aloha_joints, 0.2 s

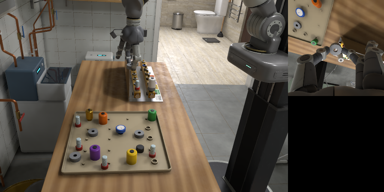R joints 4 34 -17 100 -3 56 42, 595 -167 230, 0 -1 -100, 12 -99 1, 33, tips 0 -31 175, 30 103 173, 0 26 178, -30 95 177. Torso joints 891. Base. Camera 891 944 677, -28 -84 -47, -96 28 6
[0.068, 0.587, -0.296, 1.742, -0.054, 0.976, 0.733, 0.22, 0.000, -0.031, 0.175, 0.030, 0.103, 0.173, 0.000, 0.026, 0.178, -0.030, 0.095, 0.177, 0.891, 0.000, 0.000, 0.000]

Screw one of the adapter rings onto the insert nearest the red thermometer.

[0.118, 0.581, -0.348, 1.743, -0.040, 0.997, 0.768, 0.12, 0.000, -0.019, 0.172, 0.030, 0.108, 0.171, 0.000, 0.009, 0.172, -0.030, 0.095, 0.177, 0.891, 0.000, 0.000, 0.000]
